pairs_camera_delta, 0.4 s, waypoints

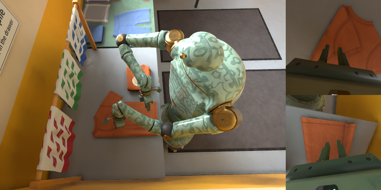R 32 85 1075, 11 78 62, 33 56 -76, 24. L -171 192 1035, -25 57 78, -36 -80 48, 28. Base. Camera 1896, -1 -41 -91

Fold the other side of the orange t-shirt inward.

R: position x=-125 y=-72 z=+27 rotation rx=+17.3 ry=-7.9 rz=+17.1 | L: position x=+99 y=-46 z=+12 rotation rx=+8.3 ry=+10.2 rz=+6.2 | base forward=+0 left=+0 turn_left=+0.0
